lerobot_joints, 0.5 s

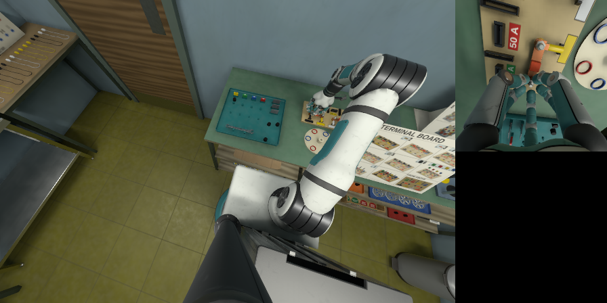R joints 12 53 79 0 48 -151, 679 -133 54, 0 1 -100, -74 67 0, 20, tips 0 -18 146, 17 -5 147, 10 14 146, -10 14 147, -17 -5 146. Torso joints 698. Base. Camera -3 202 818, 35 10 -93, 28 -96 0
{"j1.pos": 12.4, "j2.pos": 52.6, "j3.pos": 79.3, "j4.pos": 0.5, "j5.pos": 48.0, "j6.pos": -150.6, "grip.pos": 12, "thumb_x.pos": 0.0, "thumb_y.pos": -18.0, "thumb_z.pos": 146.1, "index_x.pos": 16.5, "index_y.pos": -5.3, "index_z.pos": 146.7, "middle_x.pos": 10.3, "middle_y.pos": 14.2, "middle_z.pos": 146.3, "ring_x.pos": -10.4, "ring_y.pos": 14.4, "ring_z.pos": 146.5, "little_x.pos": -17.2, "little_y.pos": -5.3, "little_z.pos": 146.3, "t1.pos": 697.8, "forward.pos": 0.0, "left.pos": 0.0, "turn_left.pos": 0.0}

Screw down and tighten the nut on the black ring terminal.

{"j1.pos": 12.4, "j2.pos": 53.5, "j3.pos": 79.0, "j4.pos": 0.5, "j5.pos": 47.6, "j6.pos": -165.3, "grip.pos": 12, "thumb_x.pos": 0.0, "thumb_y.pos": -18.1, "thumb_z.pos": 146.1, "index_x.pos": 16.4, "index_y.pos": -5.3, "index_z.pos": 146.0, "middle_x.pos": 10.4, "middle_y.pos": 14.3, "middle_z.pos": 146.3, "ring_x.pos": -10.7, "ring_y.pos": 14.2, "ring_z.pos": 146.3, "little_x.pos": -17.1, "little_y.pos": -5.5, "little_z.pos": 146.2, "t1.pos": 697.9, "forward.pos": 0.0, "left.pos": 0.1, "turn_left.pos": 0.0}
